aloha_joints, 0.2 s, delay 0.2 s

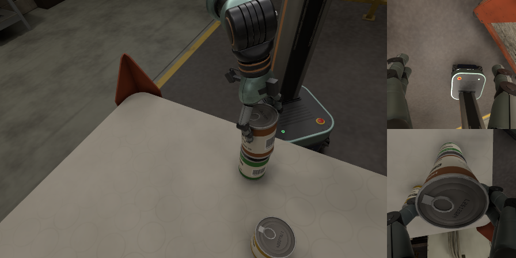R joints 17 52 82 -120 91 55, 515 -519 903, 20 13 -97, -50 86 1, 73, tips 0 -46 145, 12 47 147, -12 43 147. L joints 52 0 53 0 -105 90, 657 236 906, 0 0 -100, 0 -100 0, 126, tips 0 75 145, 12 -74 147, -12 -74 147. Torso joints 712. Camera 808 -714 1322, -62 7 -78, 25 96 -11
[0.909, 0.000, 0.928, -0.001, -1.836, 1.570, 1.00, 0.000, 0.075, 0.145, 0.012, -0.074, 0.147, -0.012, -0.074, 0.147, 0.300, 0.914, 1.440, -2.102, 1.596, 0.957, 0.58, 0.000, -0.046, 0.145, 0.012, 0.047, 0.147, -0.012, 0.043, 0.147, 0.712]

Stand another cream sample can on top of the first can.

[0.905, 0.001, 0.937, -0.001, -1.840, 1.570, 1.00, 0.000, 0.075, 0.145, 0.012, -0.074, 0.147, -0.012, -0.074, 0.147, 0.411, 0.805, 1.369, -2.282, 1.740, 0.928, 0.47, 0.000, -0.012, 0.138, 0.012, 0.018, 0.143, -0.012, 0.019, 0.143, 0.712]
